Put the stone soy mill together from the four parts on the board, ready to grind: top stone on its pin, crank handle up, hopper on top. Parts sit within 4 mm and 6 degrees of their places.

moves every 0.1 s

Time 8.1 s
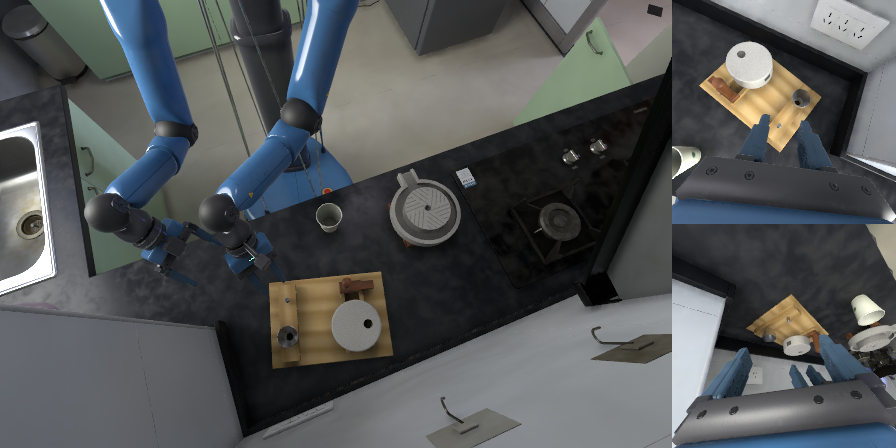C571 R426699291552582476541500591094e400690375 L466703279533582454419500442040e482675375

R500519501e500520500 L500519500e500520500
R501519501e500520500 L500518500e500520500
R501520500e500520500 L500520501e500520500
R500519500e500519499 L500519501e500520500
R500519500e500520500 L500520500e500520500
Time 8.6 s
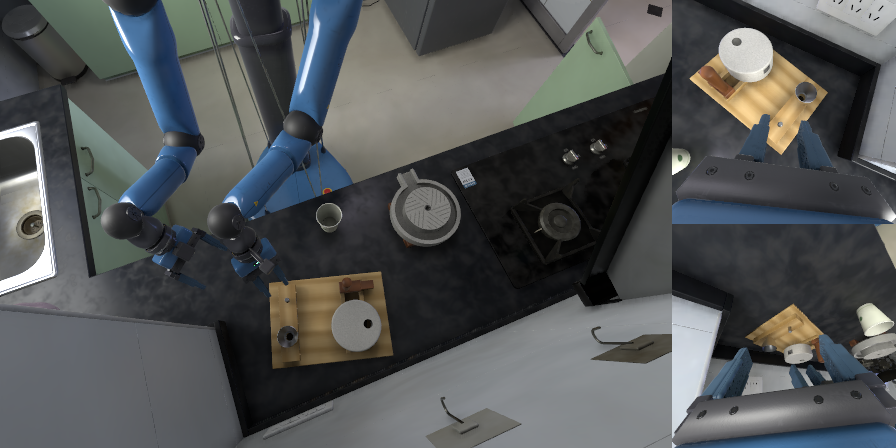C571 R426712291552582477541500591094e400701375 L466716279533582454419500442040e482687375

R500520500e500520500 L500520500e500520500
R500519500e500520499 L500518500e500520500
R500519501e500520500 L500519500e500520500
R500519501e500520500 L500520500e500520500
R500519500e500520500 L500520501e500520500
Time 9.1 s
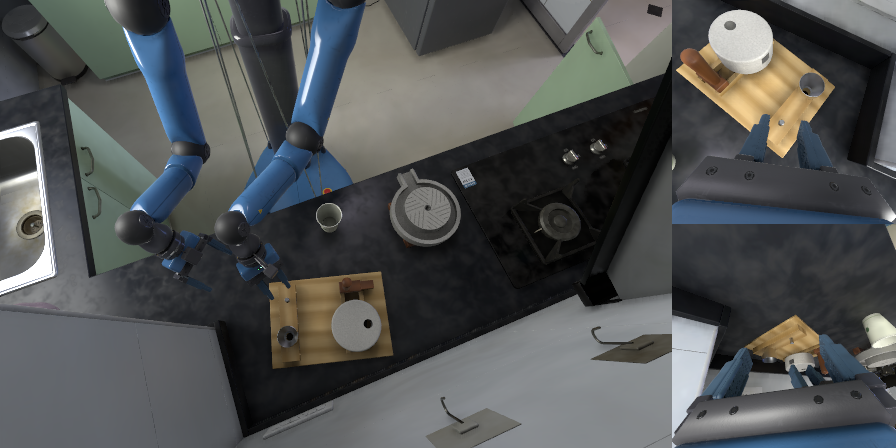C571 R426723291552582476541500591094e400713375 L466727279533582454419500442040e482698375

R500519500e500520499 L500519501e500520500
R500520500e500520500 L500520500e500520500
R500520500e500520500 L500519500e500520500
R500518500e500520499 L500517500e500520500
R500514500e500519497 L500514500e499519499
